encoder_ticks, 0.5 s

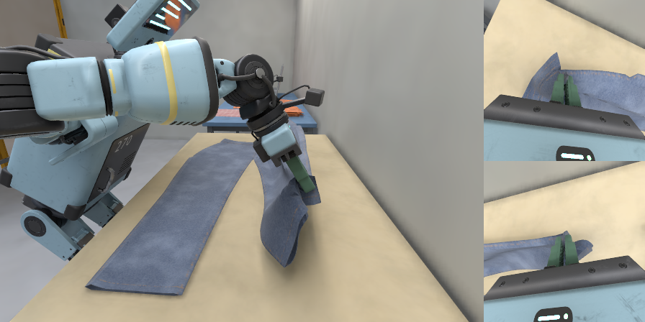R joints -31 120 67 98 85 -64 39, 624 -368 197, 53 1 -85, 2 -100 0, 6. L joints 125 70 -85 97 -107 73 -141, 609 456 172, 53 8 -85, 17 -99 1, 5. Torso joints 355. Base. Camera 550 -833 405, -9 94 -34, 100 9 -1
1696,3416,2811,3165,3009,1319,2493,6,3475,2840,1076,3154,832,2877,446,5,355,0,0,2048

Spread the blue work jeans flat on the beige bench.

1729,3375,2809,3227,2999,1299,2512,3,3481,2881,1088,3207,835,2879,436,0,355,0,0,2048
